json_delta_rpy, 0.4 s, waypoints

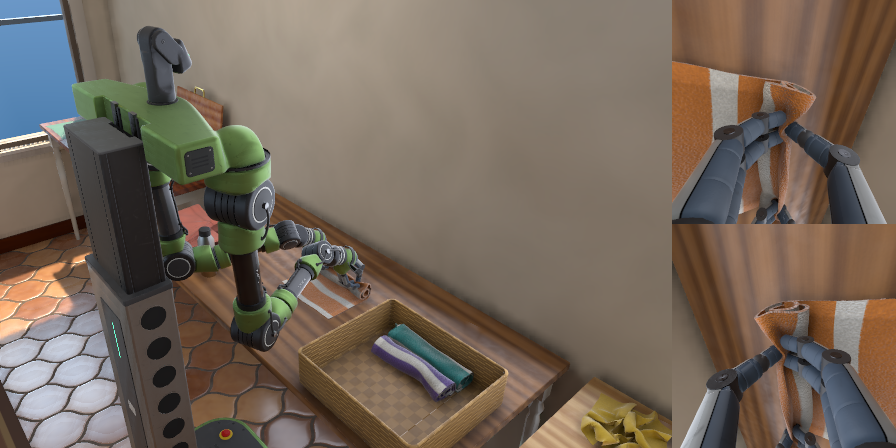R 578 -77 854, 43 -1 -90, -90 1 -43, 0, tips 0 -10 145, 12 5 147, -12 4 146. L 577 80 853, 43 0 -90, 90 0 43, 0, tips 0 9 145, 12 -6 146, -12 -5 146. Base. Camera -483 -1190 1920, 58 66 -48, 76 -65 1

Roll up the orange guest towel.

{"right": {"position": {"x": -27.8, "y": -0.1, "z": -0.3}, "rotation": {"roll": 0.2, "pitch": -18.1, "yaw": 0.3}, "thumb": {"thumb_x": 0.0, "thumb_y": 23.1, "thumb_z": -12.1}, "index": {"index_x": 0.0, "index_y": -19.4, "index_z": -9.9}, "middle": {"middle_x": 0.0, "middle_y": -18.9, "middle_z": -9.8}}, "left": {"position": {"x": -27.1, "y": 0.6, "z": 0.1}, "rotation": {"roll": 0.0, "pitch": -18.2, "yaw": 0.2}, "thumb": {"thumb_x": 0.0, "thumb_y": -23.5, "thumb_z": -13.8}, "index": {"index_x": 0.0, "index_y": 18.0, "index_z": -9.2}, "middle": {"middle_x": 0.0, "middle_y": 18.6, "middle_z": -9.5}}, "base": {"forward": -0.2, "left": -0.1, "turn_left": 0.0}}
